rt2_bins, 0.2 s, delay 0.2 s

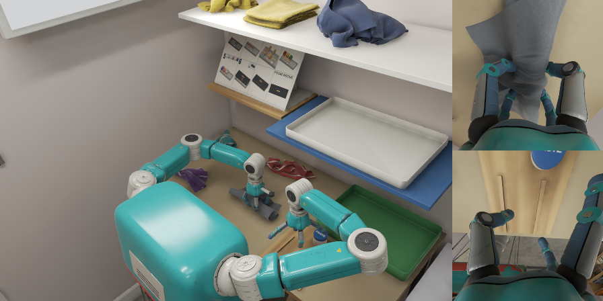R 370 -197 120, -1 -1 -100, -64 -77 1, 60, tips 0 -37 123, 96 0 109, 0 36 123, -96 0 108. L 457 89 28, -1 0 -100, -70 -71 0, 51, tips 0 34 122, 31 0 123, 0 -30 122, -29 0 123. Base. Camera -340 -722 1153, 51 62 -59, 73 -68 -8

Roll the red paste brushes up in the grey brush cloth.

0 128 128 128 128 128 128 133 128 128 128 128 128 128 128 128 128 128 128 128 129 128 137 128 128 128 183 128 128 128 128 128 128 128 128 128 128 128 128 128 128 128
